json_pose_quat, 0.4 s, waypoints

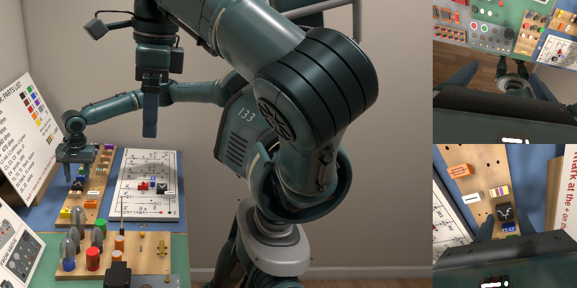R 558 -290 60, 0 0 -100, 100 0 0, 48. L 313 161 502, 0 0 -100, 0 -100 0, 110. Base. Camera 299 684 724, -17 -87 -45, -98 13 13
{"right": {"position": [0.558, -0.290, 0.060], "rotation": [0.001, -0.707, -0.707, -0.002], "gripper": 0.048}, "left": {"position": [0.313, 0.161, 0.502], "rotation": [0.000, -1.000, 0.000, 0.000], "gripper": 0.110}, "base": [0.000, 0.000, 0.000]}

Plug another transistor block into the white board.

{"right": {"position": [0.558, -0.291, 0.037], "rotation": [0.000, -0.707, -0.707, -0.002]}, "left": {"position": [0.313, 0.162, 0.502]}}
